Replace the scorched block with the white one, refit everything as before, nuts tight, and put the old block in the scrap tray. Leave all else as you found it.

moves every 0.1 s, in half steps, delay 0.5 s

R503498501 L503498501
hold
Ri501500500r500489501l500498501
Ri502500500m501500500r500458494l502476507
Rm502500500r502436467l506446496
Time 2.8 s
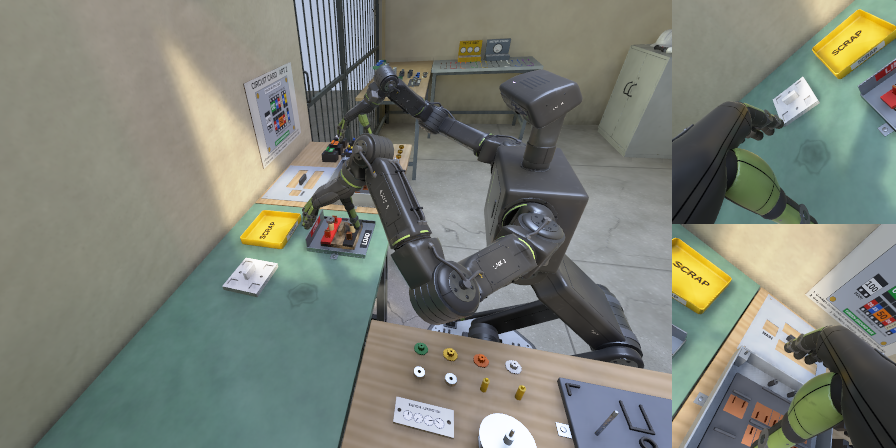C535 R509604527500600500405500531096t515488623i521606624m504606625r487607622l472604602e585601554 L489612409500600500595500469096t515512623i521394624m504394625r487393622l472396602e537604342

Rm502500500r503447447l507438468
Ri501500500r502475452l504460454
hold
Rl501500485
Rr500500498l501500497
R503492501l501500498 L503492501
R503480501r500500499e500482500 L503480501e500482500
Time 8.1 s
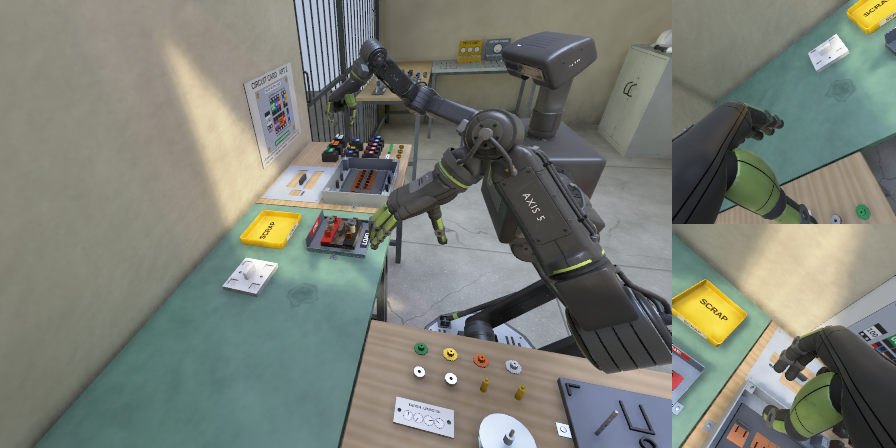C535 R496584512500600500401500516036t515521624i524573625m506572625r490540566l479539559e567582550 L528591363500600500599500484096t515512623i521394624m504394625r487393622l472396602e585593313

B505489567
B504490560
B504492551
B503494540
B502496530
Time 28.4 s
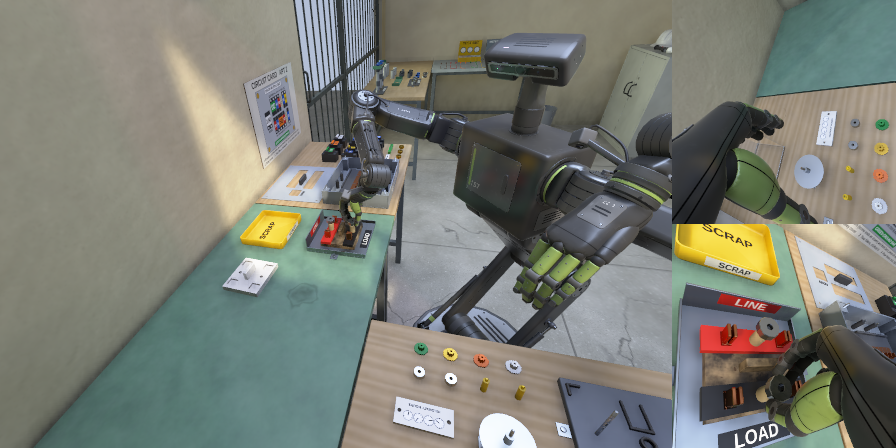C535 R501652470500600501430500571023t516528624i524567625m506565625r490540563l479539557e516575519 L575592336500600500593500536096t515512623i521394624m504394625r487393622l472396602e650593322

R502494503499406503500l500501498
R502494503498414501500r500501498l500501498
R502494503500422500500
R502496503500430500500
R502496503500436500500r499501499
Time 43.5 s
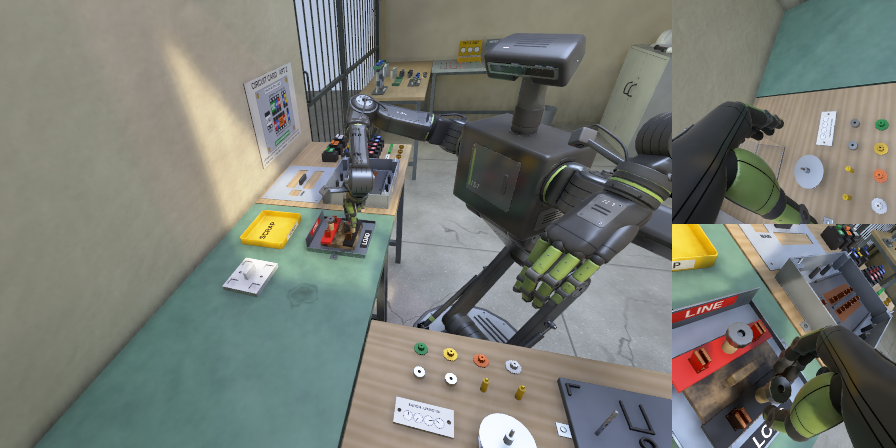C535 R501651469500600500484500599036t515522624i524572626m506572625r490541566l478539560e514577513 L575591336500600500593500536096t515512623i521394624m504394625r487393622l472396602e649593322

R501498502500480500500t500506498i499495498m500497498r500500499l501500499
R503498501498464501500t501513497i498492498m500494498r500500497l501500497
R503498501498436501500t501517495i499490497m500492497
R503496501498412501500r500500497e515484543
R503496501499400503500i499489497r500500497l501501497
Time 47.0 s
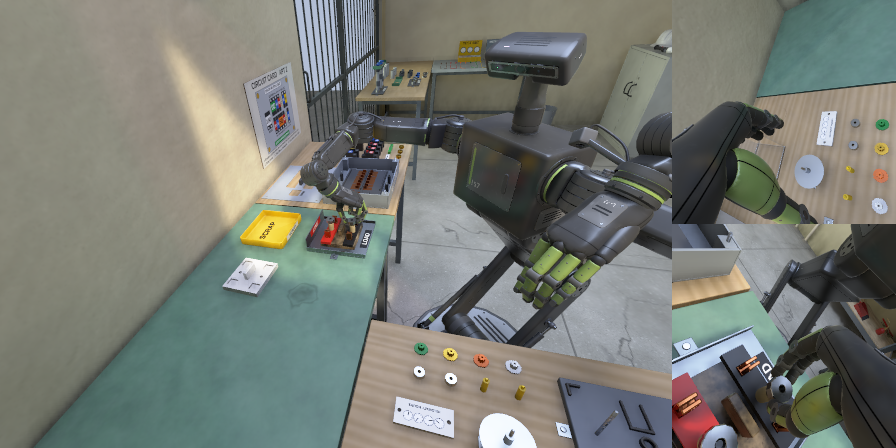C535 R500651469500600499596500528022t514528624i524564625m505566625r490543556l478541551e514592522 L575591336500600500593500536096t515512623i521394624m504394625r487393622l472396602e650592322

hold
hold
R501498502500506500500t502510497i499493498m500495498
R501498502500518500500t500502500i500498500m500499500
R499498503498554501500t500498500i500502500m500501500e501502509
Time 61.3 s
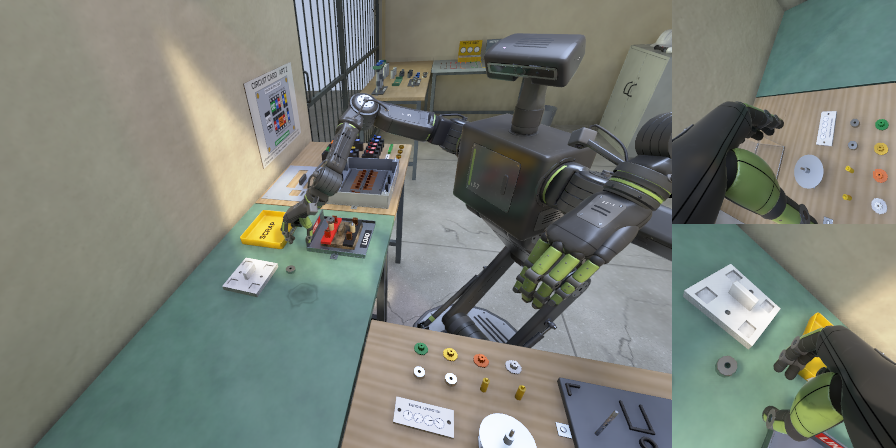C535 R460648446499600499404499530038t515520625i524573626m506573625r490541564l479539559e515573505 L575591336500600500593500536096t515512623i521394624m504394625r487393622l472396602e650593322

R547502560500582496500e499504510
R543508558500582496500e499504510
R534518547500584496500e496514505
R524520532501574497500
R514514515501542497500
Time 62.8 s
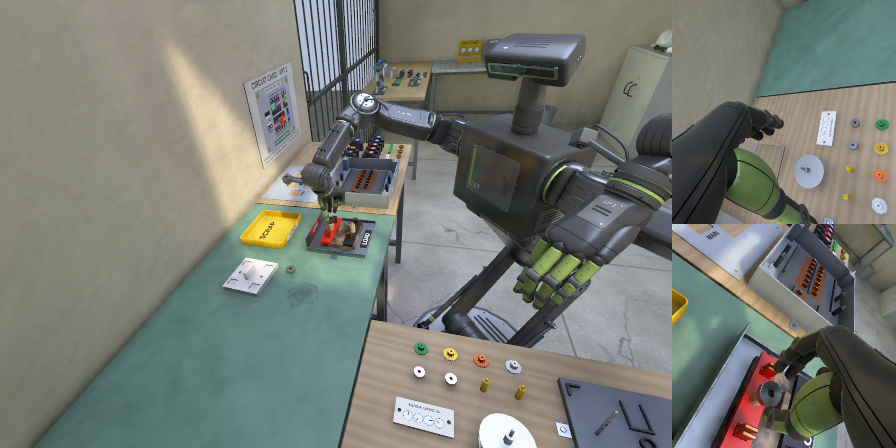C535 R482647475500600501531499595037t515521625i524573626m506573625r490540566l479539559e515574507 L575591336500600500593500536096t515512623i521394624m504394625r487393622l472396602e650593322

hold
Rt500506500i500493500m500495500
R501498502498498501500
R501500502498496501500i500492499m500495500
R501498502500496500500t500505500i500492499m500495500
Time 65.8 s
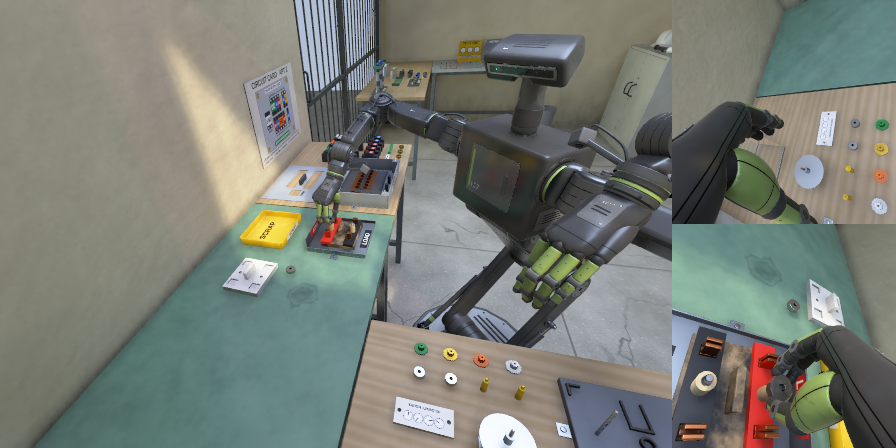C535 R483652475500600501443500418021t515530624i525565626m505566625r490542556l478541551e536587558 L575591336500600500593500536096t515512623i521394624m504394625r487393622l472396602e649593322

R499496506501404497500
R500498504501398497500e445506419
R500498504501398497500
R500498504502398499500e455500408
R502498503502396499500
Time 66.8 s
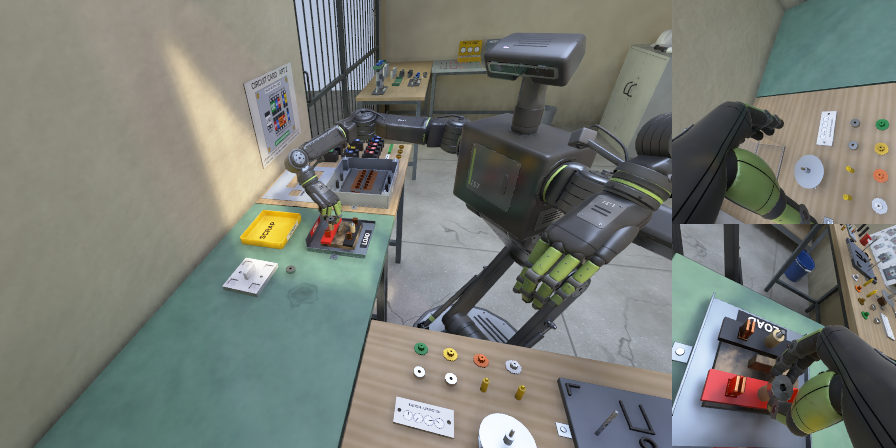C535 R482652475499600500587501451020t514530624i525564626m505567625r489542556l478542551e517593532 L575591336500600500593500536096t515512623i521394624m504394625r487393622l472396602e650593322

R501498502500444500500t503519495i498490497
R501498502500482500500
hold
Rt503521494i498489497
R502498503500502500500t502516496i498492498m500493498
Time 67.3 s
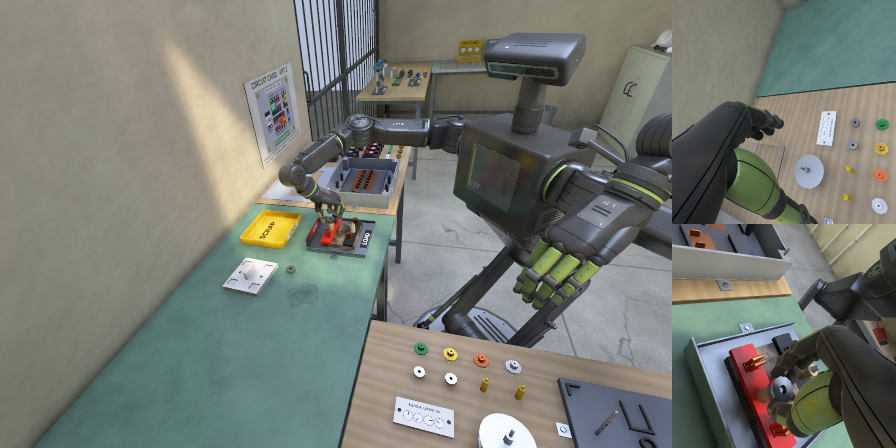C535 R482652475500600500590500544021t513528624i524563625m506566625r490543556l478542551e512592513 L575592336500600500593500536096t515512623i521394624m504394625r487393622l472396602e650593322

R502498503500506500500t501505499i499498499m500498499
R502498503500520500500t500499500i500501500m500501500
R502498503500556500500t500497500i500504500m500503500
R502500503500588500500t501495500i500506500m500505500e503512528
R500500504498602501500t502494500i500508500m500507500r500500503l500499501
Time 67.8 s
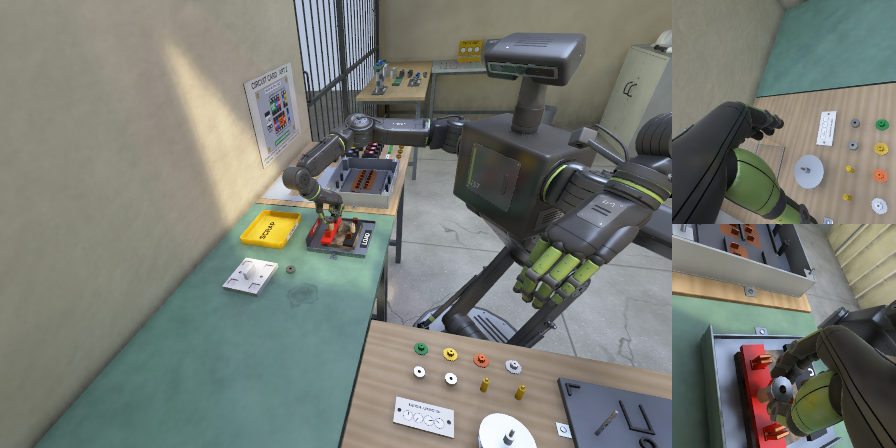C535 R482652475500600500582500558021t513528624i524563625m506565625r490543556l478542551e511591511 L575591336500600500593500536096t515512623i521394624m504394625r487393622l472396602e650593322

R500498504498606501500t502496500i500505500m500504500r500498506l501498505e515504566
R503498505497606499500t501499500m500501500r500499504
R505496504497604499500t501501500r500498506e531498589
R504496502498604501500l500500505
R503496501498604501500r500498503e547494591
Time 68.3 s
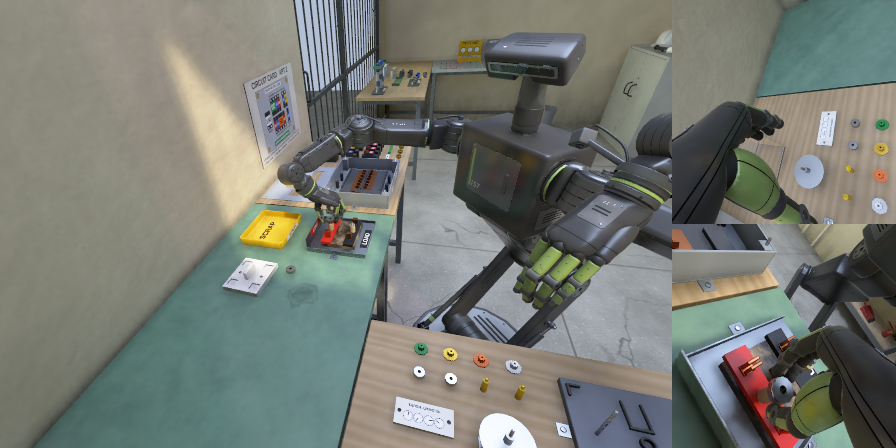C535 R482652475500600501599500512030t513524624i524568625m506570625r490543556l478542551e512592514 L575591336500600500593500536096t515512623i521394624m504394625r487393622l472396602e650593322

R503496501498604501500i499500500r500500502l500499502
R503496501498602501500r500500502l501500501
R503496501498594501500e551486563
R504496500498586501500e542476545
R503496498498576501500
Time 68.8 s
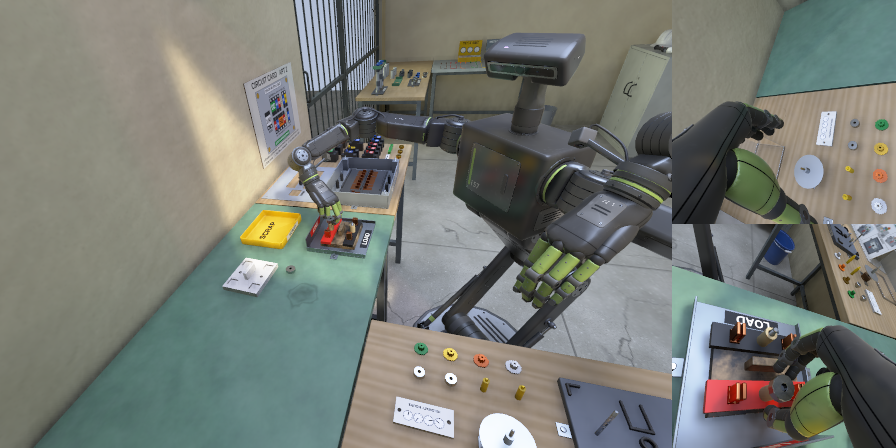C535 R482652475500600501564501423035t515522624i524572625m506572625r490541564l478539558e519593536 L575591336500600500593500536096t515512623i521394624m504394625r487393622l472396602e650593322

R503496498498568501500
R503498498498564501500
R503498498497564499500e511496510
R502498499499566498500e503512505
R500496500500568500500e494520499
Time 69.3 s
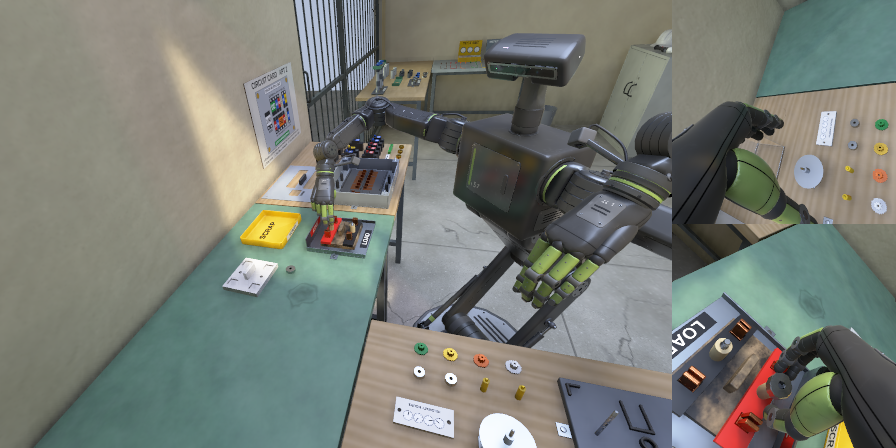C535 R483652475500600501479501402035t515522624i523572626m506572625r490540566l479539559e532589554 L575591336500600500593500536096t515512623i521394624m504394625r487393622l472396602e650593322

R500498500500570500500
R499496498498578501500
R499498498500586500500
R499498498499592498500
R501500497499600498500e444482421
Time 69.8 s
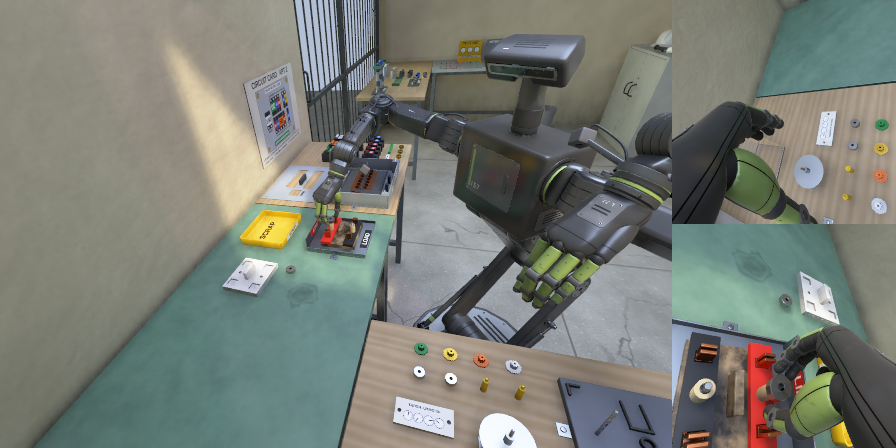C535 R483652475501600500426501432035t515522624i523572626m506572625r490540566l479539559e536588558 L575591336500600500593500536096t515512623i521394624m504394625r487393622l472396602e649593322

R499500498500604500500
R497500499502606499500e449486407
R500502500501606497500
R501500502501606497500e466502415
R501502502501606497500e477478418
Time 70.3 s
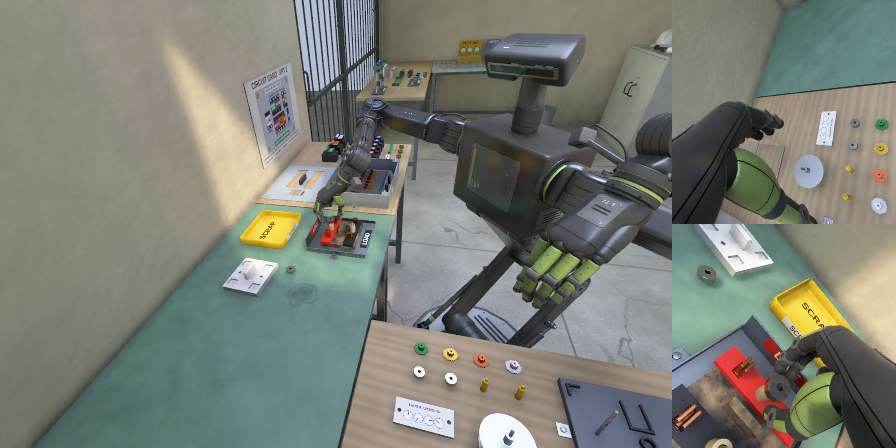C535 R483652475500600500400500496035t515522624i523572626m506572625r490540566l479539559e528588549 L575591336500600500593500536096t515512623i521394624m504394625r487393622l472396602e650593322

R501500502501604497500e487462421
R499496503500604500500e492470430
R500498504500604500500e494482440
R500498504500572500500
R499498503500530500500
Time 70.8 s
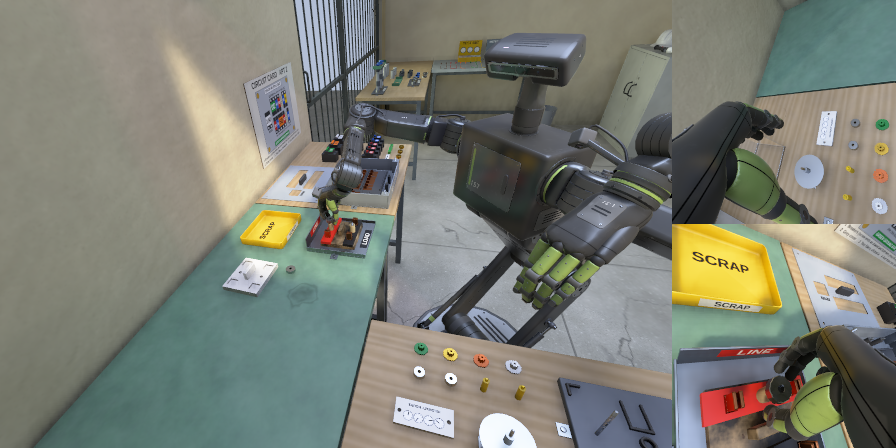C535 R482652474500600500451500587035t515522624i523572626m506572625r490540566l479539559e515586526 L575592336500600500593500536096t515512623i521394624m504394625r487393622l472396602e650593322

hold
hold
R503498501500496500500t500503500i500497500m500498500
Rt500505500i500495500m500495500
R501498502500496500500t500505500i500495500
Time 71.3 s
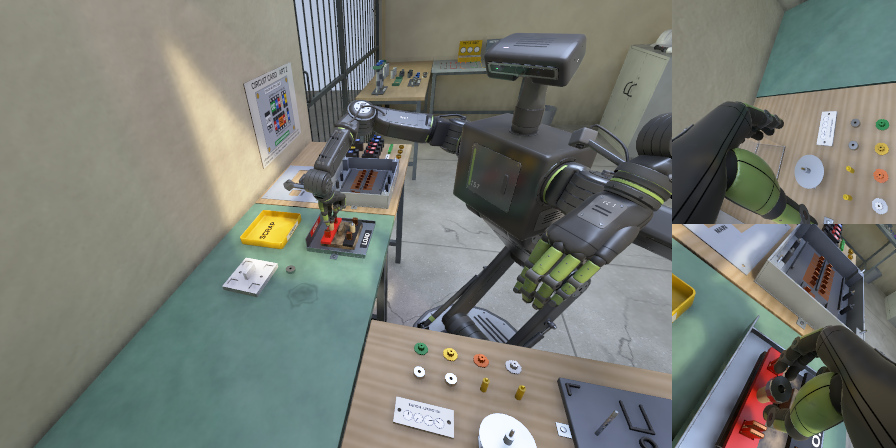C535 R482652474500600501531500595035t515522624i523572626m506572625r490540566l479539559e513580509 L575591336500600500593500536096t515512623i521394624m504394625r487393622l472396602e650593322

R500498504500494500500t500505500i500495500m500495500e502492499
R500500504498494501500t500505500i500494500m500495500
R501498502498492501500t500500499i500494500m501500500
R501498502500480500500t500504499i500498499m500499499
R501500502500464500500t501511497i499495498m500496498r500500498l500500498
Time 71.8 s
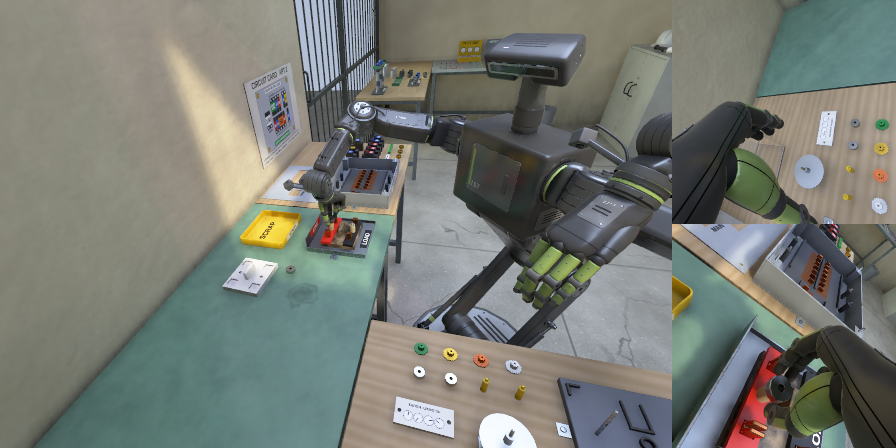C535 R482652474500600501530499595029t515525624i523569626m506569625r490540566l479539559e513581509 L575591336500600500593500536096t515512623i521394624m504394625r487393622l472396602e650593322

R502498499500436500500t501516496i499493497m500493497r500500497
R502496499500410500500t500512497i499494498m500494498l501500497e512476535
R503496501498400501500r500500497
R504496500498398501500t500512497i499492498m500493498r500500497l501501498
R504496500500398500500t500514496m500492498l500500498e521502576
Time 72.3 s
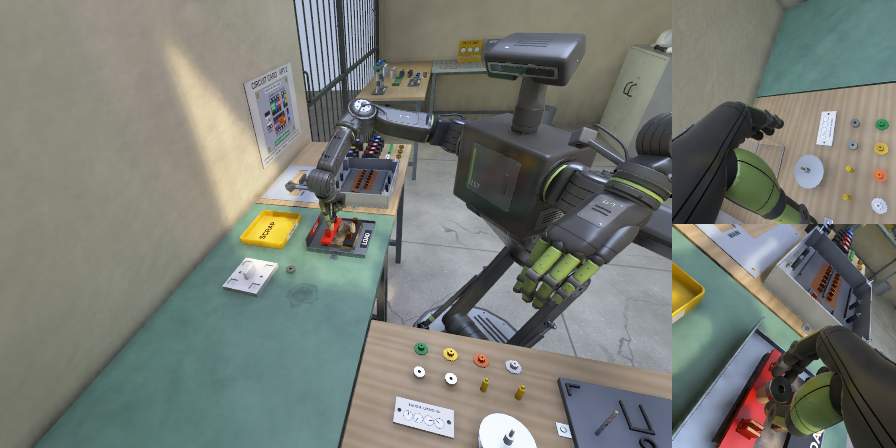C535 R482652475500600500517500599025t515527624i524566626m506567625r490540566l479539559e513579510 L575591336500600500593500536096t515512623i521394624m504394625r487393622l472396602e650593322

R503496501500398500500t501516495i499490497m500491497r500500497l500500498
R503494501498400501500l500500498e534530597
R504494502499400503500r500501497l500501498
R504494502499398503500r500501497l500501498
R504494502499400503500
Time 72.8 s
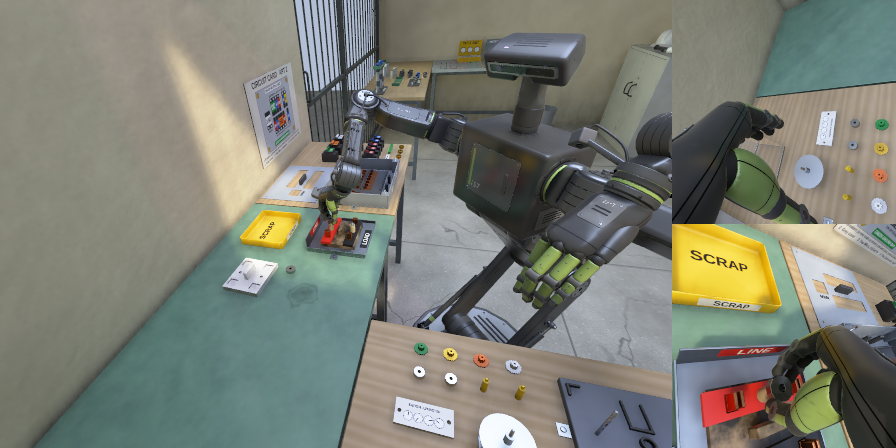C535 R482652474500600500444500583023t516529624i524566625m506567625r490540562l479540556e517575521 L575591336500600500593500536096t515512623i521394624m504394625r487393622l472396602e650593322

R502494503498410501500r500501498l500501498
R502494503500420500500e535508542
R502494503500426500500
R502494503500430500500t500515496r500501499
R500494504500434500500
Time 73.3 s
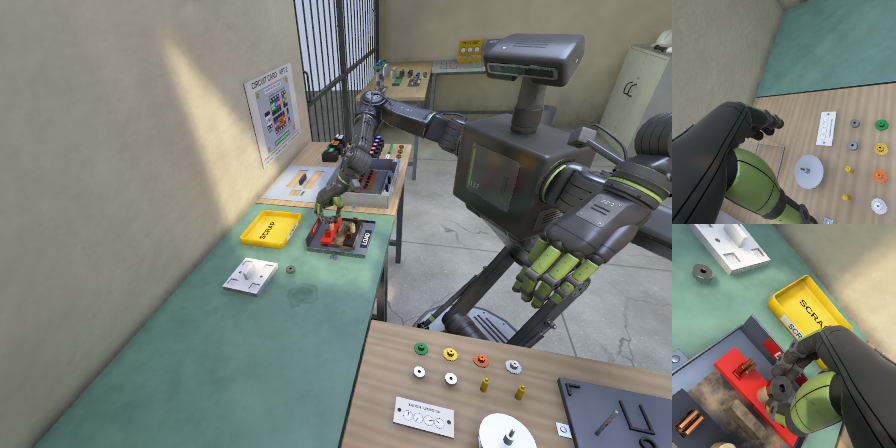C535 R483652474500600500400500491022t516529624i524566625m507567625r490541558l478541553e527582546 L575591336500600500593500536096t515512623i521394624m504394625r487393622l472396602e650593322

R500496504499436498500
R500496504499436498500
R499496506500434500500
R498496504500430500500
R498496504501420497500
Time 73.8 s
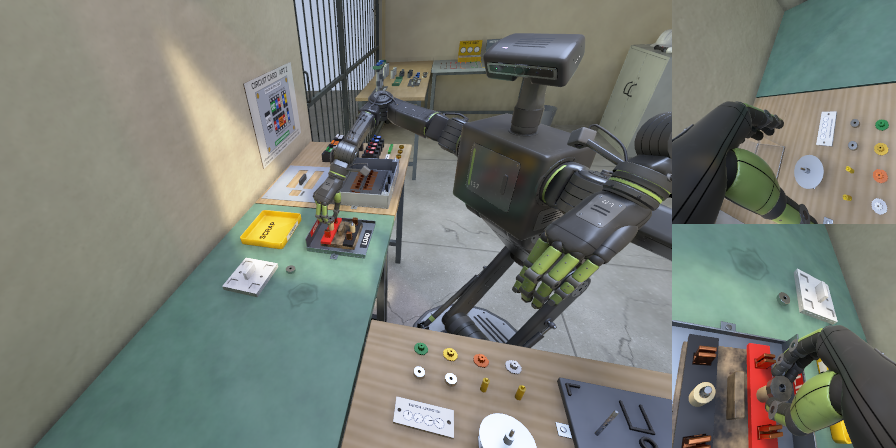C535 R483652475500600501433501426022t516529624i524566625m507567625r490542556l478542551e535585557 L575591336500600500593500536096t515512623i521394624m504394625r487393622l472396602e650593322

R499498503501410497500
R499498503501404497500
R499498503501400497500e446506420
R499498503501398497500
R499498503501398497500e454502406
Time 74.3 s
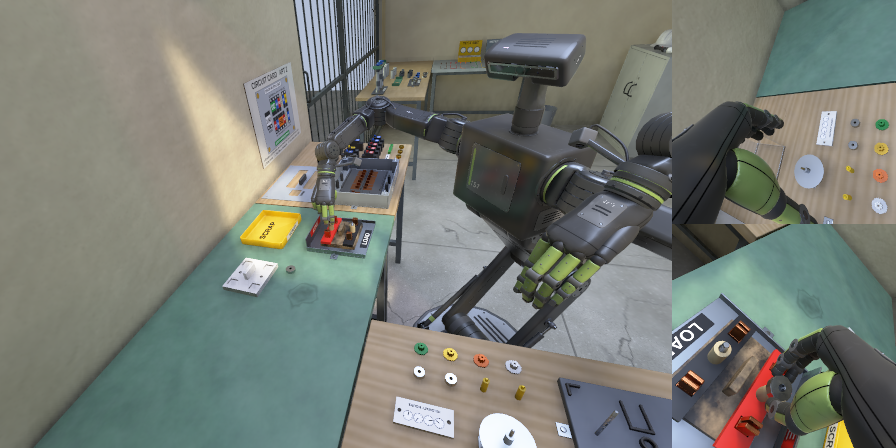C535 R483652475499600501492501400022t516530624i525566625m507567625r490542556l478542551e532589555 L575591336500600500593500536096t515512623i521394624m504394625r487393622l472396602e650593322

R501498502501398497500
R501498502502398499500
R502500499502398499500e476496416
R502500499502398499500t500512496i498493498r499501500
R502498499502398499500t500514496i498492498
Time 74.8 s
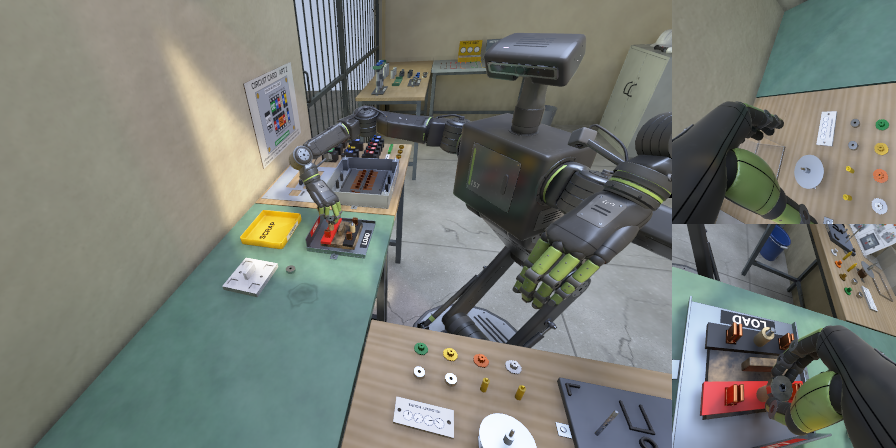C535 R482652475499600500576501435022t516530624i524566625m507567625r490542556l478542551e519592537 L575591336500600500593500536096t515512623i521394624m504394625r487393622l472396602e650593322

R502498499502404499500t501515495e496486460
R502498499500440500500
R503498501500480500500
Rt499513496i499493498m499492497
R501498502500500500500t498510498i499494499m500494498
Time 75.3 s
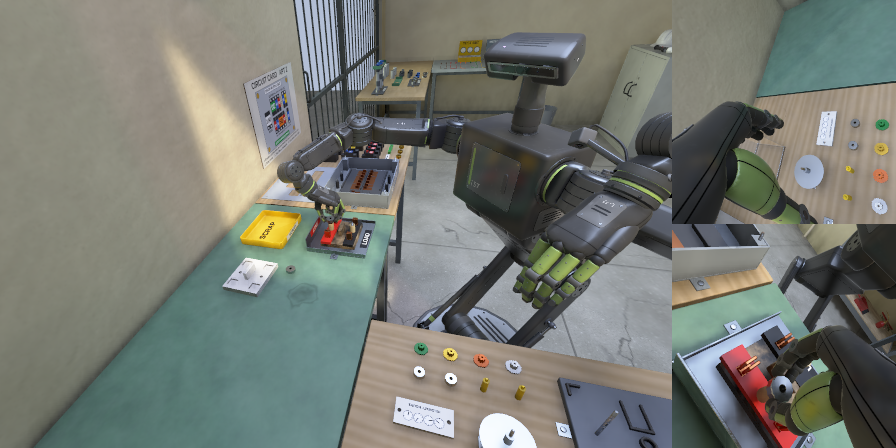C535 R482651475500600500597500526023t516529624i524565625m506567625r490543556l478542551e512592515 L575591336500600500593500536096t515512623i521394624m504394625r487393622l472396602e650593322

hold
Rt499508498i499495499m500495498
R503498501500506500500t500503499i500498499m500498499
R501500502500518500500t501499500i500501500m500501500
R501500502500552500500t501497500i500504500m500503500
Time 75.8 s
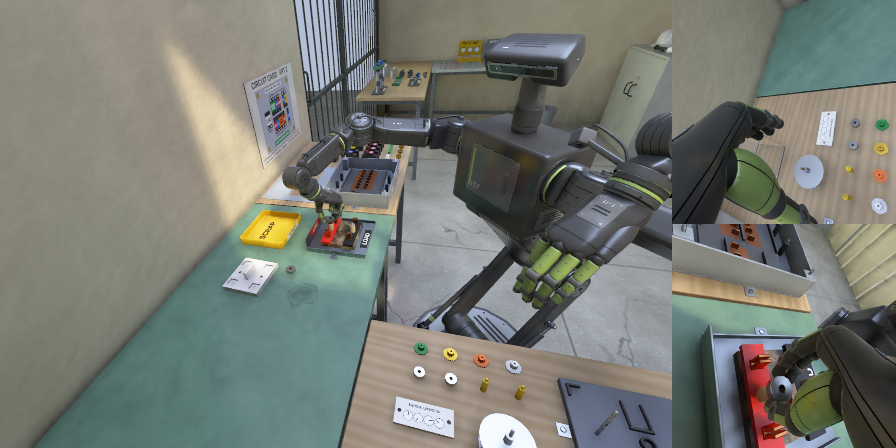C535 R482651474500600500581500558023t516528624i524565625m506566625r490543556l478542551e511590510 L575591336500600500593500536096t515512623i521394624m504394625r487393622l472396602e650593322

R502498503498586501500t501496500i500505500m500505500e503510531
R501498506498602501500
R501498506500604500500t499497500m500502500r500499502l500499501
R503498505499604498500i500501500r500497503l500499504e520502575
R503496505497604499500r500498506l500499503
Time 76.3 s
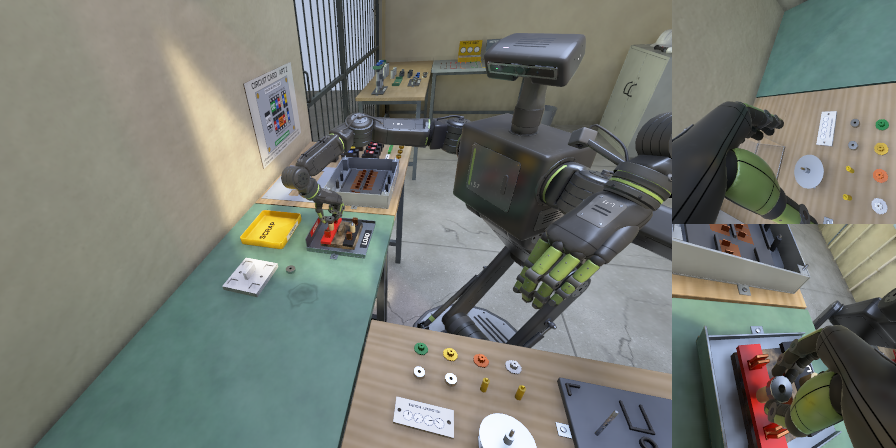C535 R482651474500600500587500549025t516527624i524567625m506568625r490543556l478542551e511590510 L575591336500600500593500536096t515512623i521394624m504394625r487393622l472396602e650593322

R502496503498606501500t499499500r500500505l501499505
R502498503500606500500r500500504l501500503e544496590
R504498502498604501500i500501500l500500503
R504496502498602501500r500500502l500500502e554490580
R503496501498594501500r500500502
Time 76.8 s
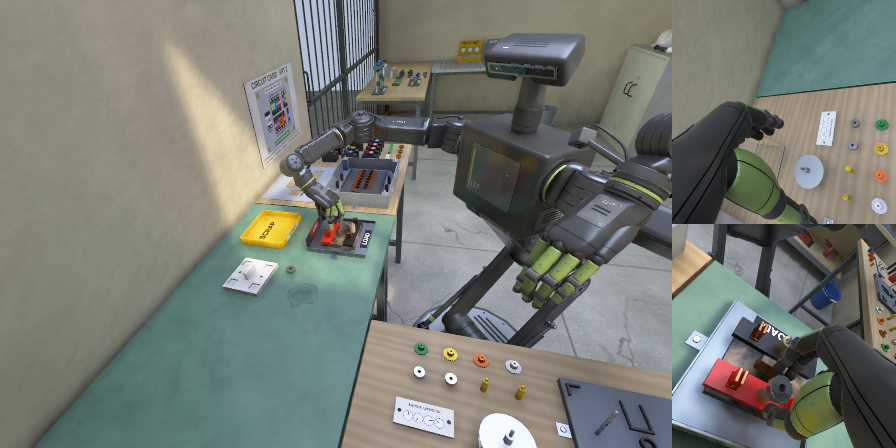C535 R482651475500600500590500456034t516523624i524571625m506572625r490541558l478540553e514592525 L575591336500600500593500536096t515512623i521394624m504394625r487393622l472396602e650593322

R504496500498586501500r500500502e544478548
R504498500498578501500l501500501
R503496498498570501500r500499501
R503498498500564500500
R503498498499564498500l500499501e511494510
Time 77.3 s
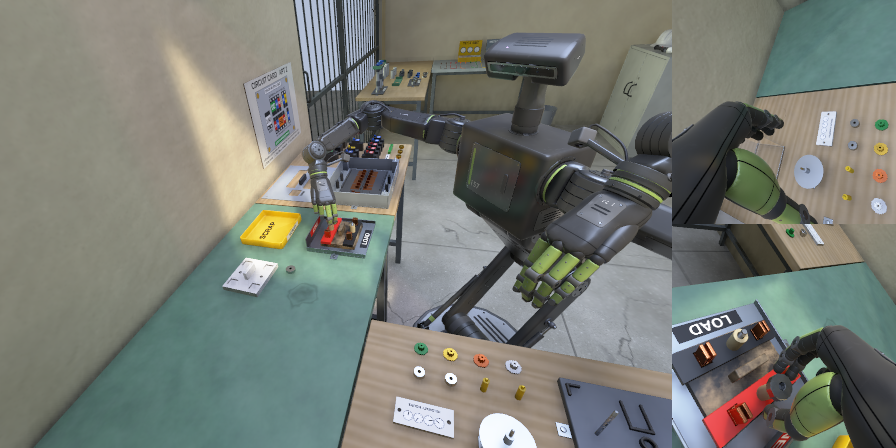C535 R483651475500600501513501401035t515522624i524572625m506572625r490541564l478540558e527591549 L575591336500600500593500536096t515512623i521394624m504394625r487393622l472396602e650593322

R502498499497566499500e504512507
R500498500500566500500e497522502
R500498500500570500500e486520490
R500498500500580500500
R499496498498588501500
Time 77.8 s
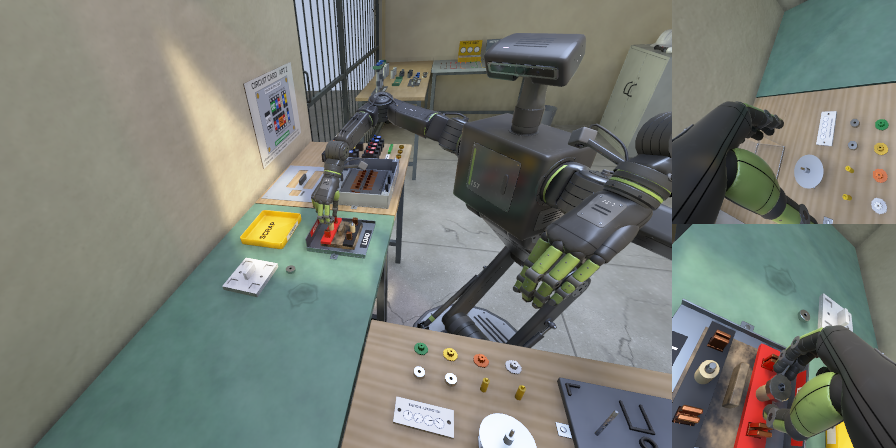C535 R483652475500600501447501415035t515522624i524572625m506572625r490540566l479540559e535586557 L575591336500600500593500536096t515512623i521394624m504394625r487393622l472396602e650593322

R498496497498594501500
R499500498499600498500
R499500498501604497500
R500500500501606497500e448488405
R500500500502606499500
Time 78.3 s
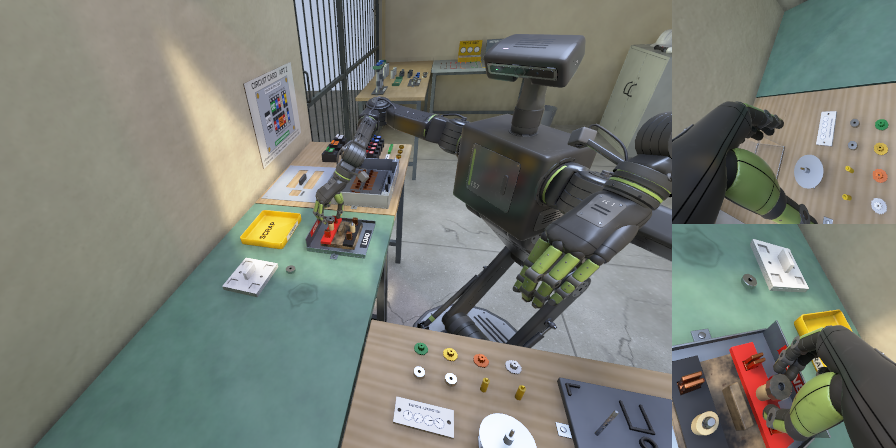C535 R483652475501600500405501469035t515522624i524572625m506572625r490540566l478539560e533590555 L575591336500600500593500536096t515512623i521394624m504394625r487393622l472396602e649593322

R499502503502606499500e466490411
R501504502501606497500e477472413
R499498503499606498500e486464420
R500498504499606498500e492472434
R500498504502604499500e494484440
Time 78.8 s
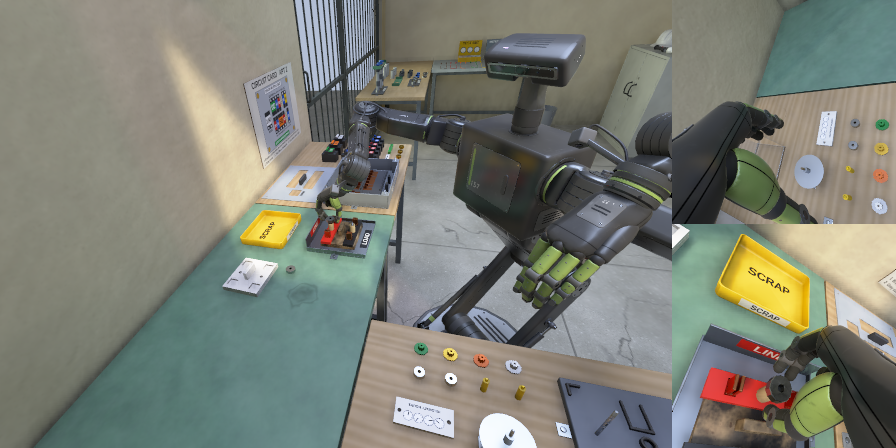C535 R483651474500600499420500560035t515522624i524572625m506572625r490540566l478539560e519587535 L575591336500600500593500536096t515512623i521394624m504394625r487393622l472396602e649593322

R499498503502572499500
R501498502500528500500
hold
hold
Rt500502500i500498500m500498500
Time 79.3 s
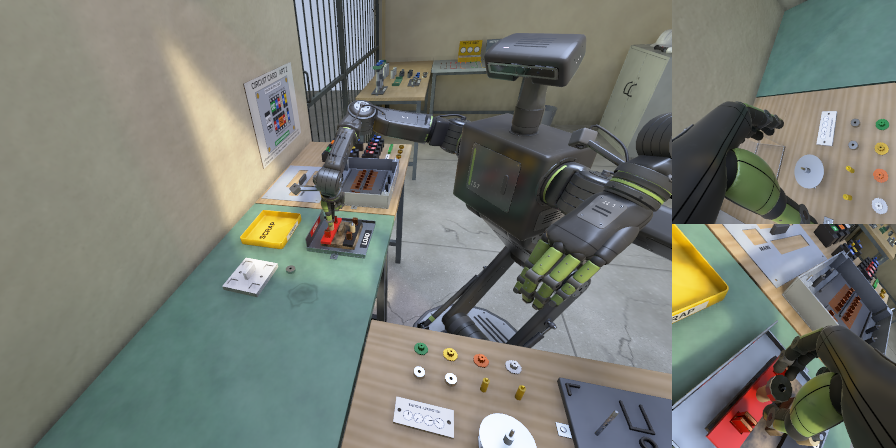C535 R482652474500600500509500600035t515522624i524572625m506572625r490540566l478539560e513581514 L575592336500600500593500536096t515512623i521394624m504394625r487393622l472396602e650593322

R501498502498496501500t500505500i500495500m500495500
hold
R499498503500496500500t500505500i500495500m500495500
R499498503500494500500t500504500i500495500m500495500
R501498502500490500500t500499500i500497500m500501500
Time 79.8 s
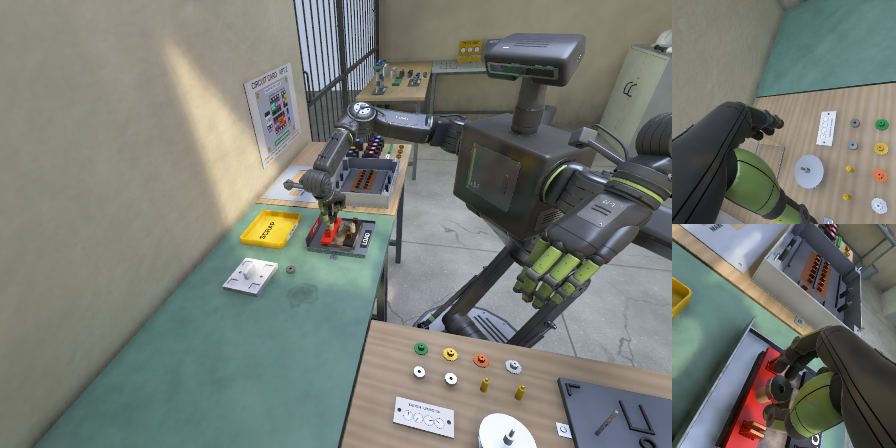C535 R482651474500600501531499595035t515522624i524572625m506571625r490540566l478539560e513581509 L575591336500600500593500536096t515512623i521394624m504394625r487393622l472396602e650593322

R501498502500480500500t500506498i499497499m500497498l501500499
R501500502500464500500t501512496i498495498m500494497r500500497l501500497
R503498501498436501500t501512497e507480519
R503496501498412501500r500500497
R503496501500400500500t500510498r500500497l501501497
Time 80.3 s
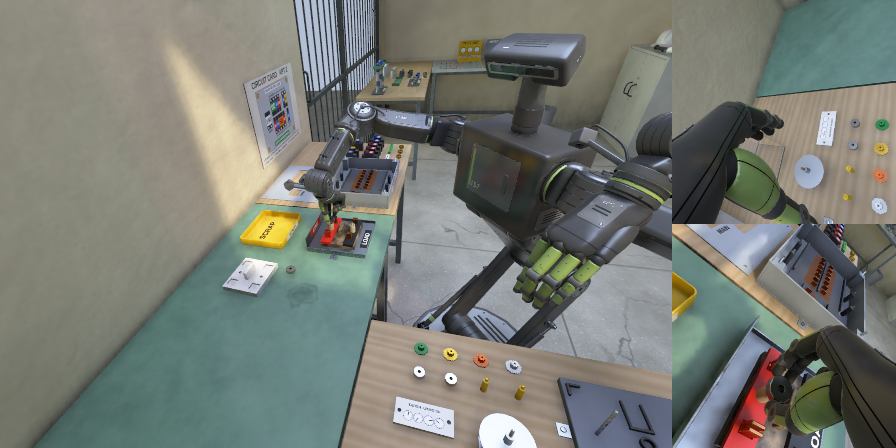C535 R482651474500600500526500596025t515527625i524566626m506566626r490540566l478539560e513581510 L575591336500600500593500536096t515512623i521394624m504394625r487393622l472396602e650593322

R503496501500398500500t499511497i500493498m500493498e520482558
R503496501498400501500t499513497r500500497
R503496501498400501500t499515496i499492498m500492497r500501497l500500498e527514586
R503494501501398502500l500500498
R503494501501398502500t501514496m500491497r500501497l500500498e541532597
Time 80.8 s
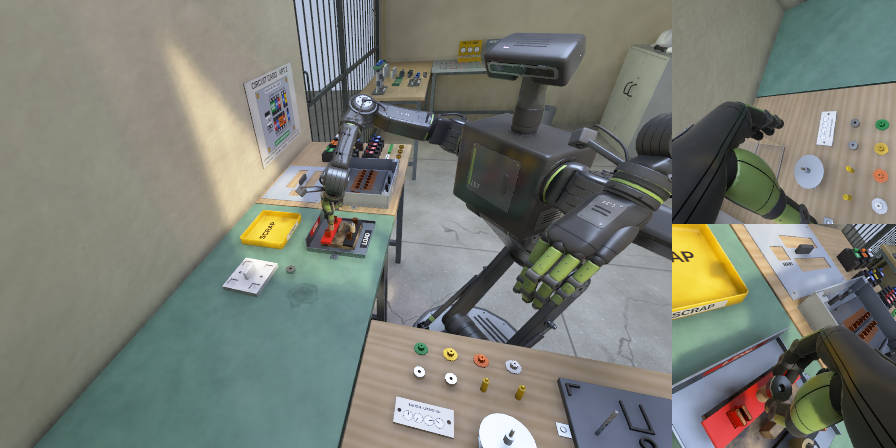C535 R482652474500600500470500595023t516529624i523566625m506566625r490540563l479539557e515577515 L575591336500600500593500536096t515512623i521394624m504394625r487393622l472396602e650593322

R504494502499398503500l500501498
R504494502499400503500
R502494503501408502500
R501494502500418500500t500514496i499492498r500501499l500501499
R503496501500424500500
